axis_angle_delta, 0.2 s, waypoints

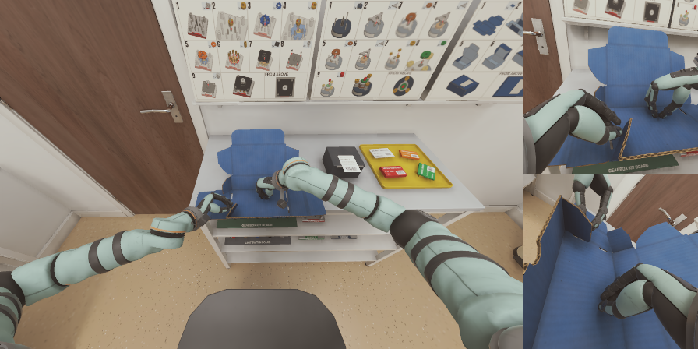R 466 -9 15, 0 0 -100, 56 83 0, 1, tips 12 32 105, 18 46 106, 3 47 105. L 409 107 45, 20 -73 -65, -97 -23 -3, 2, tips 12 -33 104, 18 -47 106, 3 -47 105. Base. Head 0 45. Camera 114 0 549, 65 0 -76, 0 -100 0

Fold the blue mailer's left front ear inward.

right position: 0.0 -0.1 -0.9; rotation: -0.53 -0.05 -0.85 0.2; gripper: 0.3; thumb: 0.2 -0.1 0.1; index: 0.0 0.1 0.0; middle: 0.0 0.0 0.0
left position: -0.2 2.0 0.7; rotation: 0.65 -0.55 -0.53 7.9; gripper: 0.2; thumb: 0.0 0.1 0.0; index: 0.0 0.1 0.0; middle: 0.0 0.0 0.0
